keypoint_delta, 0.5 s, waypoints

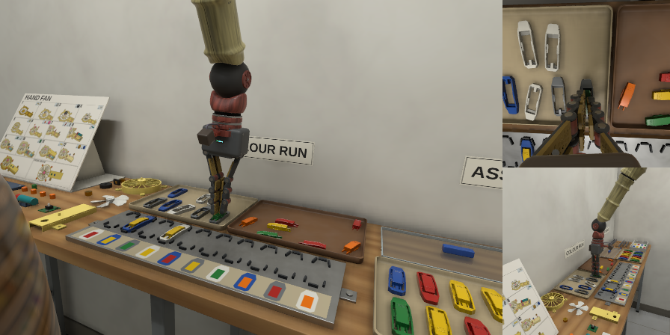R -60 230 613, -6 100 3, 93 6 -36, 2. Base. Camera 267, 1 22 98, 100 -4 0

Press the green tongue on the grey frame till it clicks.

R498525493502500496494499499 B500500500
